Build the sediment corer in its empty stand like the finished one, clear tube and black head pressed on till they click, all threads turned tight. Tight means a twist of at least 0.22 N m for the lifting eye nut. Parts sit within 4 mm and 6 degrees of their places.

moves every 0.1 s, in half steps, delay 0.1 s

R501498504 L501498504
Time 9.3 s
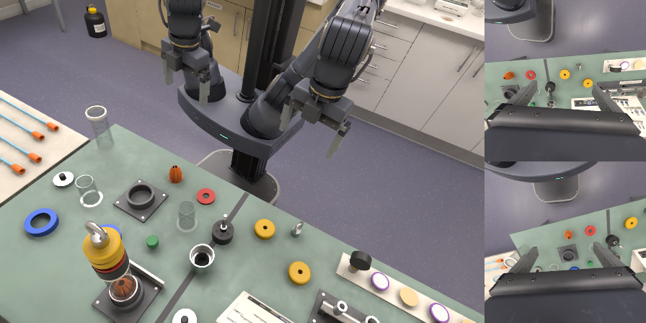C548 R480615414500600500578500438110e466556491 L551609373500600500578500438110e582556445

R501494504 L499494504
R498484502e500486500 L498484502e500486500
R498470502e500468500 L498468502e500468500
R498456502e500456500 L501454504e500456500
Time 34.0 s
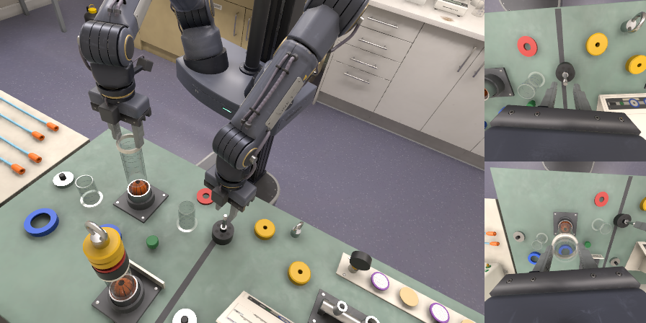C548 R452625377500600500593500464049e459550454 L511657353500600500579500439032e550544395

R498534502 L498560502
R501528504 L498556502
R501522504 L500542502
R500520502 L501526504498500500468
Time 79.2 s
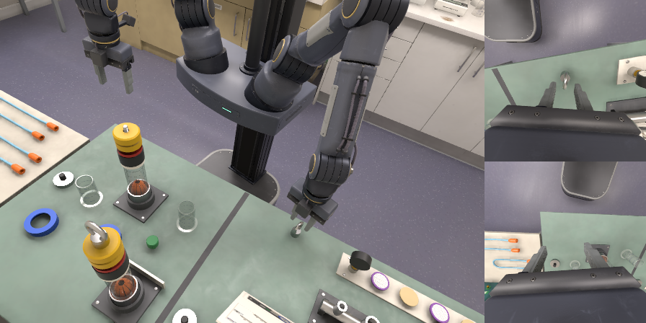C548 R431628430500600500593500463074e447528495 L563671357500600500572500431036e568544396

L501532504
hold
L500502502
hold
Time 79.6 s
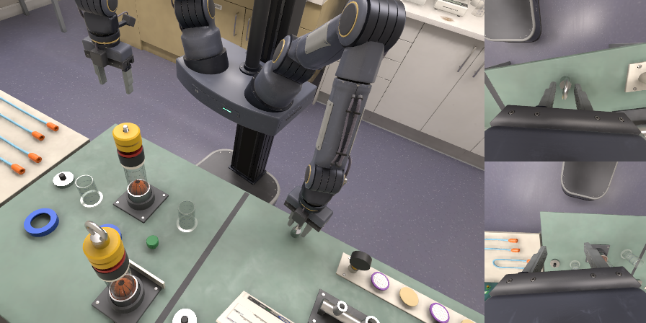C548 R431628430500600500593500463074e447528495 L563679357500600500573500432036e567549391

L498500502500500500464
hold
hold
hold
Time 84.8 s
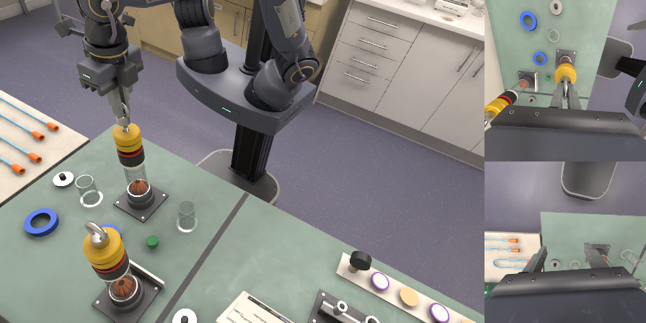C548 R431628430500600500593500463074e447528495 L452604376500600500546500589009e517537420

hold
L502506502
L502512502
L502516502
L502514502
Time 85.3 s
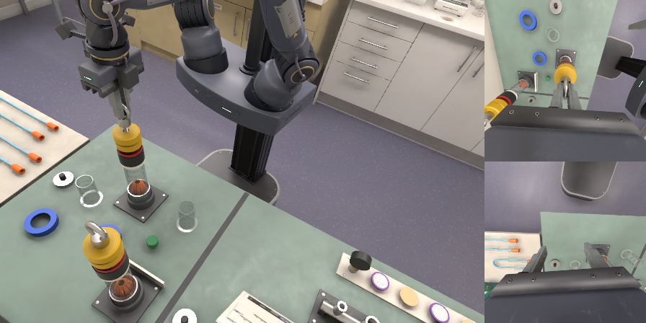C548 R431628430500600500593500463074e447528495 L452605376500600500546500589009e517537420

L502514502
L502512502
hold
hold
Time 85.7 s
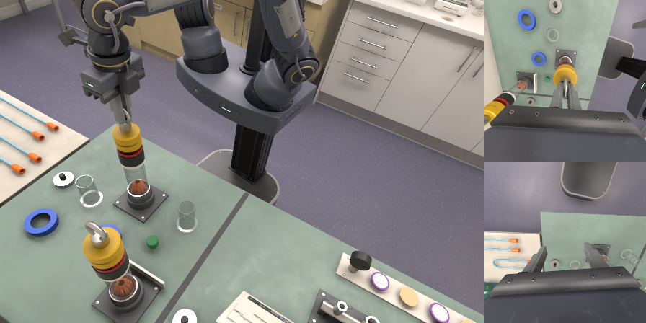C548 R431628430500600500593500463074e447528495 L452608377500600500546500589009e517537420

hold
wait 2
L502504500500550500500
L502504500500600500500
L502504500500624500500
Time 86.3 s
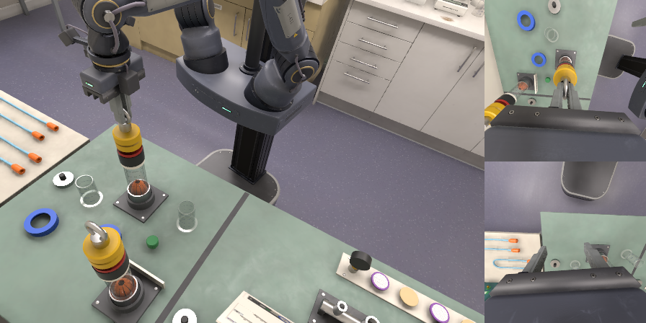C548 R431628430500600500593500463074e447528495 L452608377500600500555500583009e517537419

L502504500500626500500
L502504500500628500500
L502504500500628500500
L502504500498626500500
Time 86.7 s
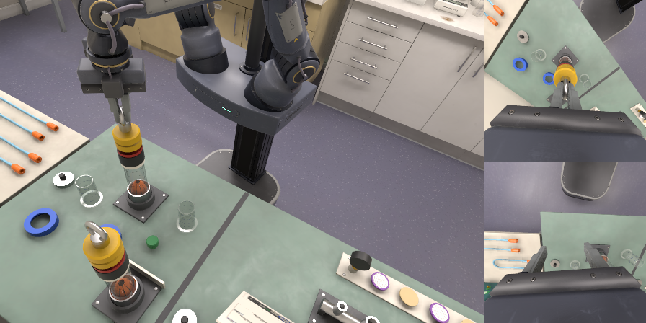C548 R431628430500600500593500463074e447528495 L452608376500600500600500509009e520539414

L502504500498628500500
L502504500500626500500
L502504500500626500500
L502504502500630500500
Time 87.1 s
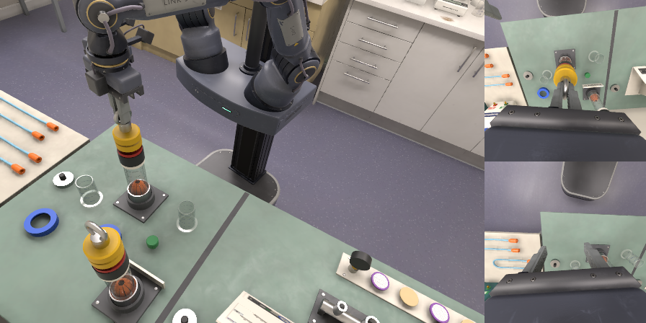C548 R431628430500600500593500463074e447528495 L452608376500600500570500429009e522540410

L502504502498630500500
L502504502498626500500
L504504499500628500500
L504504499500630500500
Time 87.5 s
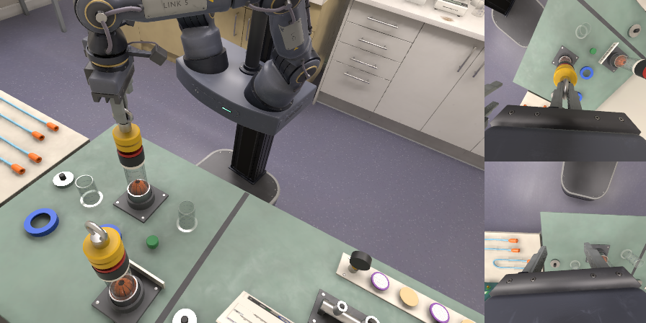C548 R431628430500600500593500463074e447528495 L452608377500600500488500401009e524542406

L504504501500630500500e509518472
L502502502498626500500
L504502501498628500500
L504502499498628500500
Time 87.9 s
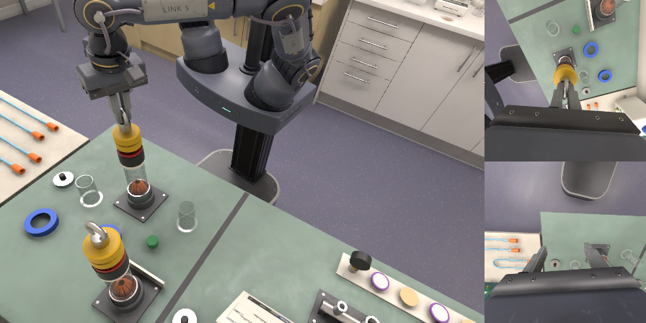C548 R431628430500600500593500463074e447528495 L452608377500600500415500448009e526545401

L504500499498626500500
L504500499498626500500
L504500499498620500540
L502500500498582500540
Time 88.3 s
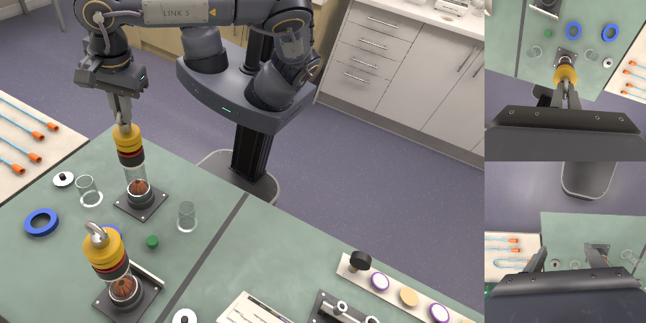C548 R431628430500600500593500463074e447528495 L452608377500600500406500535009e528548398

L502500500500540500540
L502500500500514500540
L500498502498504500538
hold
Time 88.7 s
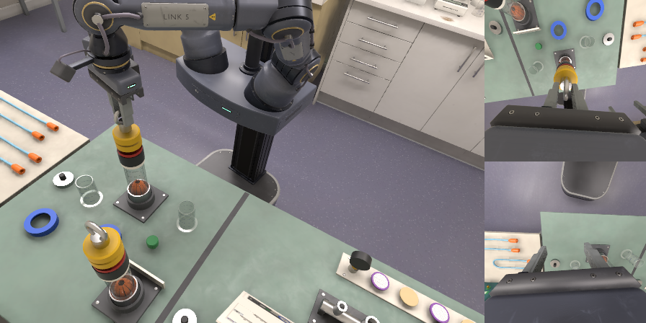C548 R431628430500600500593500463074e447528495 L452609376500600501427500569031e528549396

hold
hold
hold
hold
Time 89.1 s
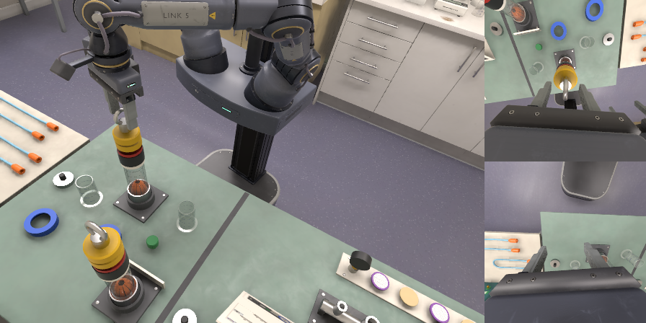C548 R431628430500600500593500463074e447528495 L452608377500600500427500569055e528549396

hold
L502498502500450500500
L502498502500400500500
L502498502500374500500
L502500502500372500500e494492511
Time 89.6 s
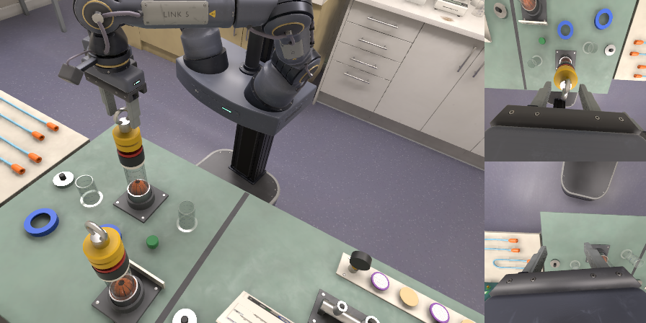C548 R431628430500600500593500463074e447528495 L452608377500600500409500541055e528547398

L500500502500374500500
L500500502500376502500
L500498502500376502500
L502498502500372500500
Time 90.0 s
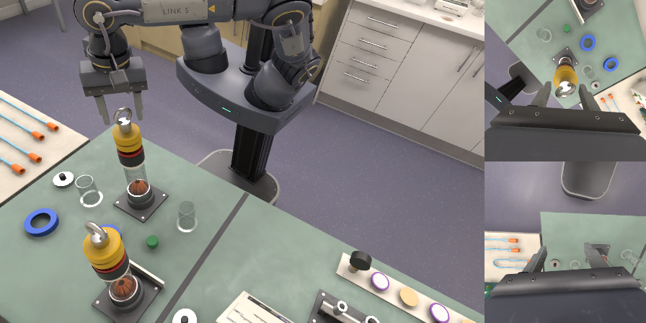C548 R431628430500600500593500463074e447528495 L452609377500600500411500455055e527545401

L502498502500372500500
L502498502500374500460
L502498502500376500460
L502498500500382500460
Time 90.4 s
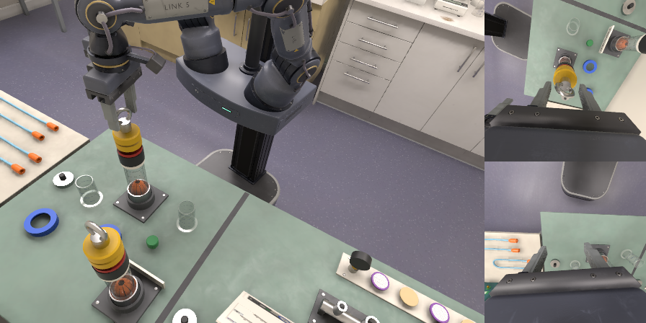C548 R431628430500600500593500463074e447528495 L452608377500600500480500402055e525542405

L500498502500422500500
hold
L502500502500494500460
L504500499500500500471
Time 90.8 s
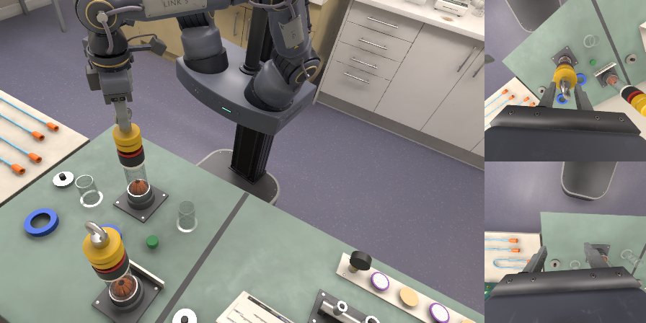C548 R431628430500600500593500463074e447528495 L452608377500600500536500407029e524541408

hold
hold
hold
L502500502500546500500
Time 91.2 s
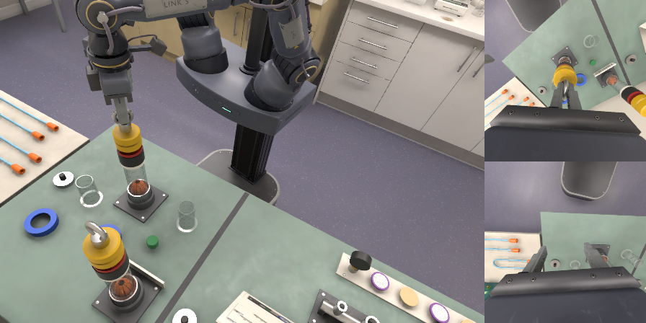C548 R431628430500600500593500463074e447528495 L452608377500600500536500407009e524541408

L502500502500592500500
L502500502500616500500
L502500502500618500500
L502500502500620500500
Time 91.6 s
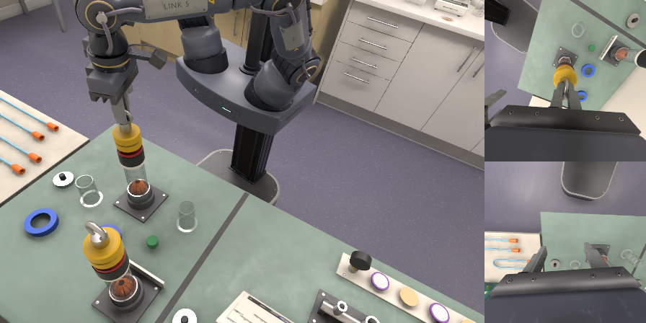C548 R431628430500600500593500463074e447528495 L452608377500600500476500403009e525542406

L502500502500618500500
L502500502500618500500
L502500502500618500500
L502500502500616500500
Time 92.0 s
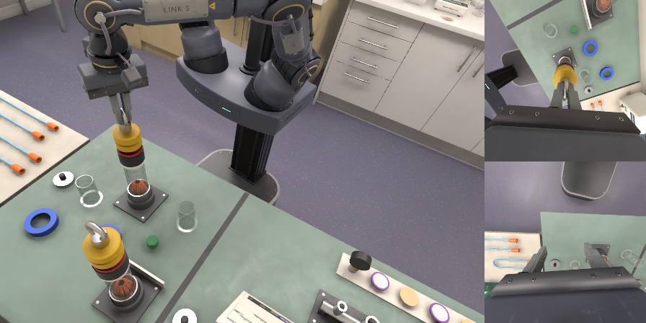C548 R431628430500600500593500463074e447528495 L452608377500600500411500454009e527544402

L502500502500618500500
L502500502500618500500e504522477
L502500502500620500500
L502500502500616500500
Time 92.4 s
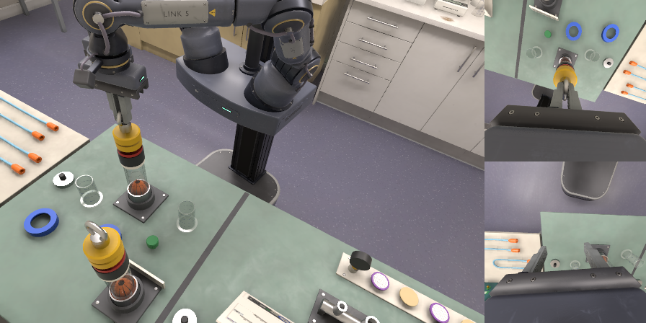C548 R431628430500600500593500463074e447528495 L452608377500600500406500535009e528547398

L502500502500610500540
L502500502500576500540
L502498502500540500540
L502498502500514500540
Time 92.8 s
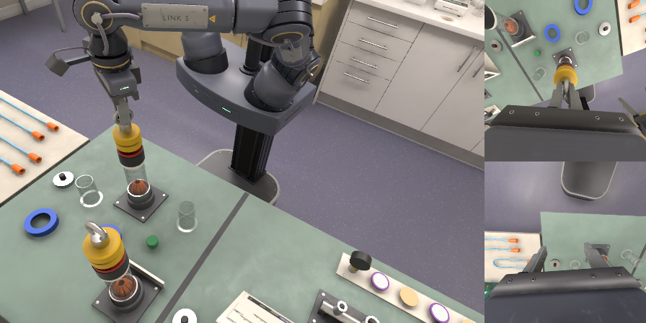C548 R431628430500600500593500463074e447528495 L452609376500600500446500584018e529550395

L500498502500504500530
hold
hold
hold
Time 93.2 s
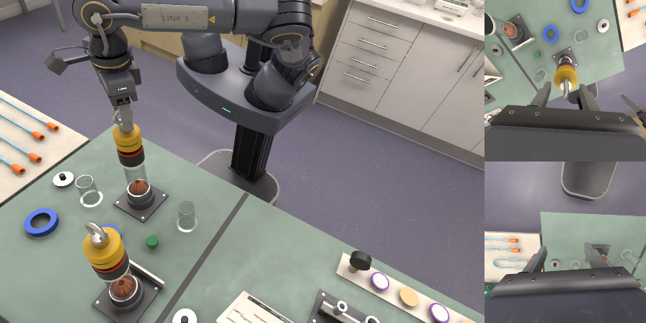C548 R431628430500600500593500463074e447528495 L452609376500600500449500586056e529551395

hold
L502498502500450500500
L502498502500400500500
L502498502500376500500
L502498502500374500500
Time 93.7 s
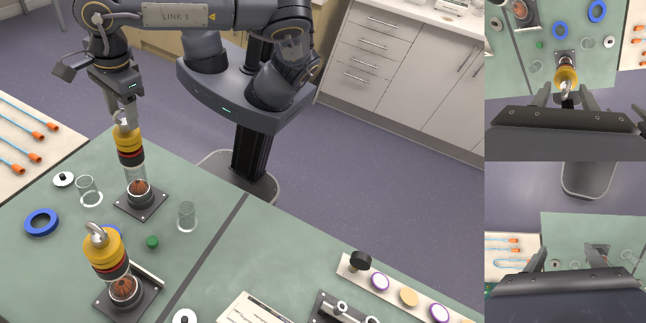C548 R431628430500600500593500463074e447528495 L452609376500600500417500556056e528549396

L500498502500372500500
L500498502500372500500
L502500502500376500500
L502498502500376500500e494490513
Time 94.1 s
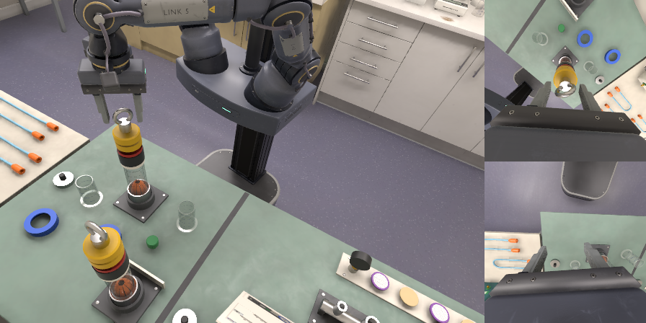C548 R431628430500600500593500463074e447528495 L452609376500600500405500469056e527546400

L502498502500376500500
L502498502500372500500
L502500502500372500500
L500498502500372500500
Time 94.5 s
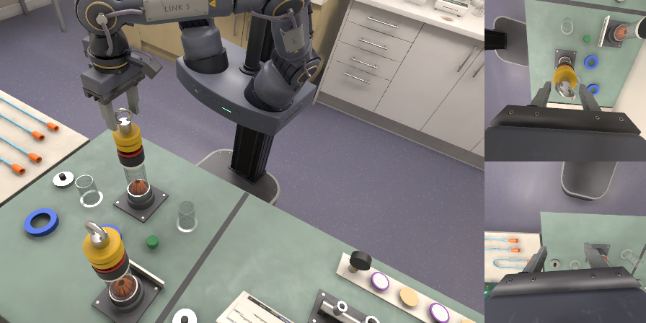C548 R431628430500600500593500463074e447528495 L452609376500600500463500407056e526543404

L500498502500372500500
L500498502500374500500
L502498502500374500500
L502498502500374500500
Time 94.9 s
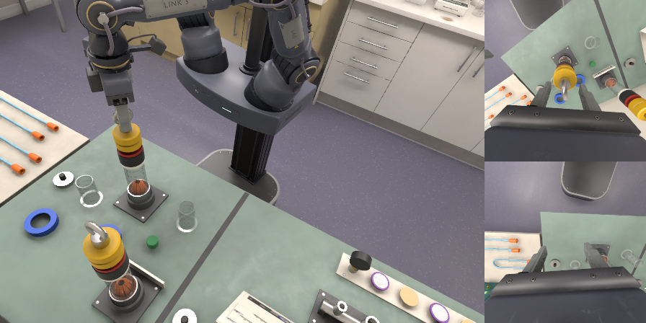C548 R431628430500600500593500463074e447528495 L452609377500600500550500414056e524541408

L502498502500372500500
L502498502500372500500
L502500502500376502500
L502500502500376502500
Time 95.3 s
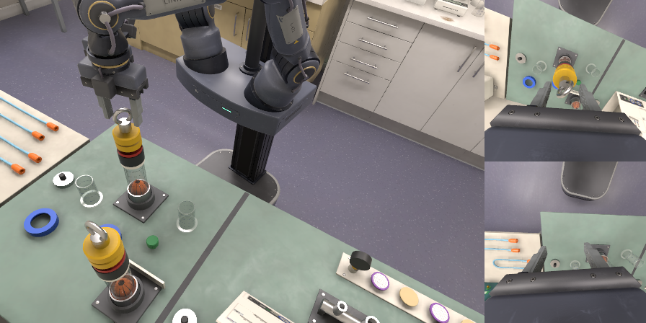C548 R431628430500600500593500463074e447528495 L452608376500600500599500487056e521539413

L500498502500376500500
L500498502500374500500
L502498502500372500500e486500515
L502500502500376500460
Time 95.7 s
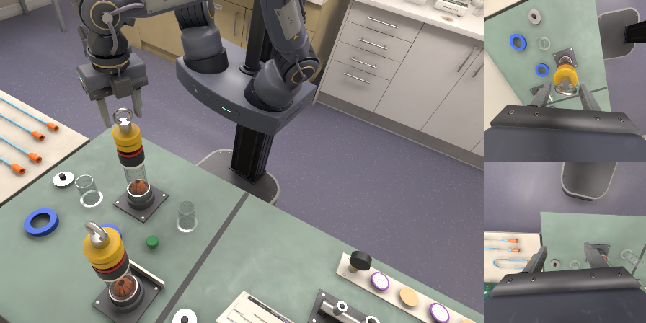C548 R431628430500600500593500463074e447528495 L452609376500600500573500568056e518538418

L502500502500372500460
L500498502500384500460
L502498502500422500500
L502498502500468500460
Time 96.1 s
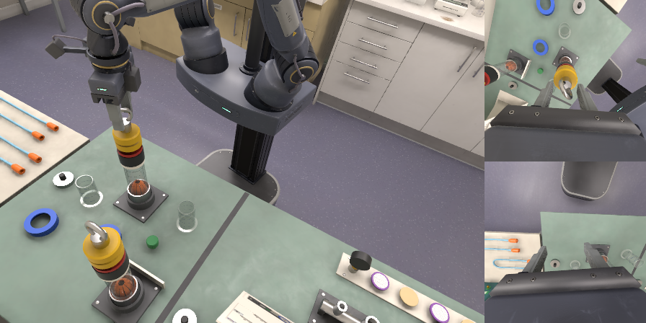C548 R431628430500600500593500463074e447528495 L452609376500600500497500600040e515538422

L502500502500496500467
hold
hold
hold
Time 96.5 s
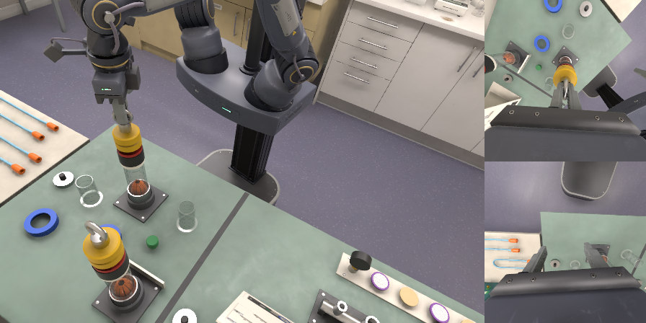C548 R431628430500600500593500463074e447528495 L452609377500600500492500600009e515538422

L502498502500548502500
L502500502500596502500
L502500502500620500500
L502500500500622500500
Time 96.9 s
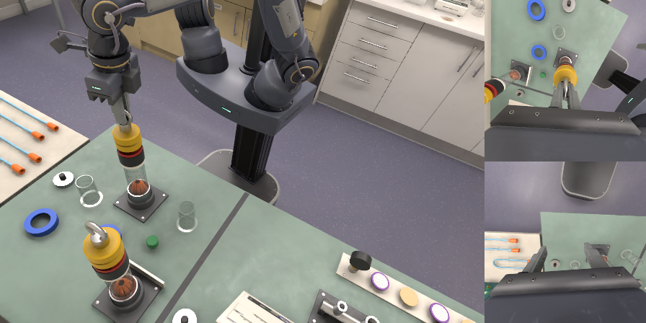C548 R431628430500600500593500463074e447528495 L452609377500600500534500594009e516537421

L502500500500620500500
L502500502500620500500
L502500502500624500500
L502500502500622500500
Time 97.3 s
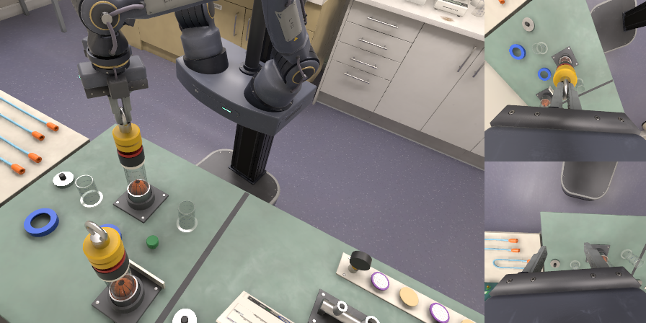C548 R431628430500600500593500463074e447528495 L452609377500600500593500536009e519538416

L502500502500622500500
L502500502500622500500
L502500502500622500500
L502500502500622500500
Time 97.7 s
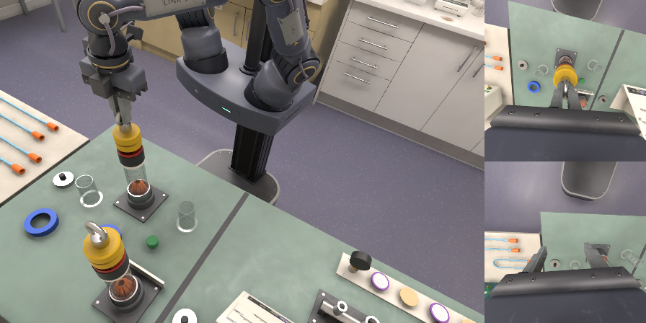C548 R431628430500600500593500463074e447528495 L452609377500600500588500452009e522540412

L502500502500624500500
L502500502500620500500
L502500502500620500500
L504498499500622500500
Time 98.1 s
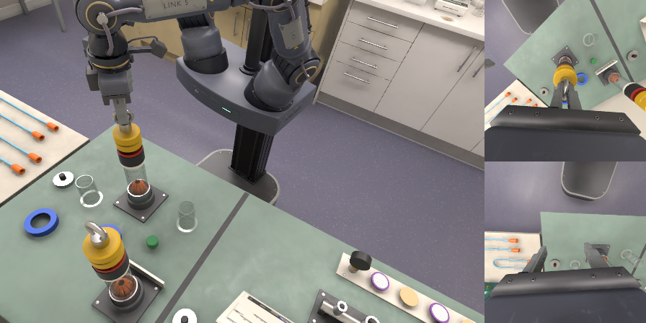C548 R431628430500600500593500463074e447528495 L452609377500600500521500402009e524541408

L504500501500624500500
L502500502500622500500
L502500502498620500500
L502500500500620500500
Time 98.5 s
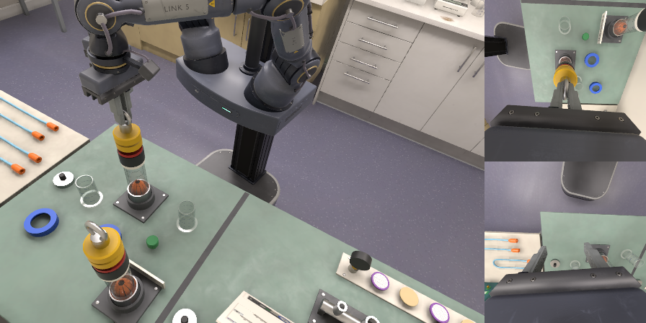C548 R431628430500600500593500463074e447528495 L452609377500600500438500422009e526543404

L502500500500622500500e508518474
L502500502500622500500
L502500502500620500500
L502500502500620500500
